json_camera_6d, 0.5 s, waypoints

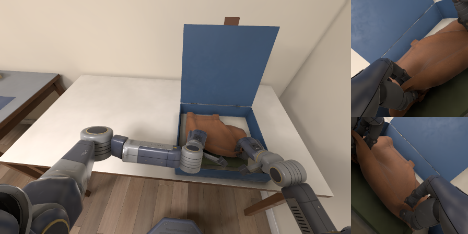R 283 156 643, -1 45 89, -16 -88 45, 2, tips 19 34 124, 21 51 126, 8 50 126, -13 47 121, -28 87 110. L 111 129 669, 6 46 89, -32 85 -41, 3, tips 17 -38 124, 21 -57 126, 5 -56 126, -13 -51 123, -28 -50 109. Base. Head 5 48. Camera 1444, 0 -67 -75
{"right": {"position": [0.283, 0.156, 0.643], "rotation": [-0.987, 0.137, -0.083, -0.160, -0.880, 0.446], "gripper": 0.002, "thumb": [0.019, 0.034, 0.124], "index": [0.021, 0.051, 0.126], "middle": [0.008, 0.050, 0.126], "ring": [-0.013, 0.047, 0.121], "little": [-0.028, 0.087, 0.110]}, "left": {"position": [0.111, 0.129, 0.669], "rotation": [0.946, 0.256, -0.198, -0.317, 0.853, -0.415], "gripper": 0.003, "thumb": [0.017, -0.038, 0.124], "index": [0.021, -0.057, 0.126], "middle": [0.005, -0.056, 0.126], "ring": [-0.013, -0.051, 0.123], "little": [-0.028, -0.050, 0.109]}, "base": [0.000, 0.000, 0.000], "head": [0.089, 0.839]}

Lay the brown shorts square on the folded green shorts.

{"right": {"position": [0.283, 0.170, 0.638], "rotation": [-0.987, 0.138, -0.083, -0.161, -0.880, 0.446], "gripper": 0.000, "thumb": [0.021, 0.074, 0.103], "index": [0.018, 0.025, 0.112], "middle": [0.005, 0.038, 0.120], "ring": [-0.013, 0.048, 0.121], "little": [-0.027, 0.088, 0.110]}, "left": {"position": [0.111, 0.144, 0.664], "rotation": [0.946, 0.256, -0.198, -0.318, 0.852, -0.416], "gripper": 0.000, "thumb": [0.021, -0.078, 0.101], "index": [0.019, -0.032, 0.114], "middle": [0.005, -0.043, 0.119], "ring": [-0.012, -0.048, 0.122], "little": [-0.028, -0.050, 0.109]}, "base": [0.000, 0.000, 0.000], "head": [0.089, 0.839]}
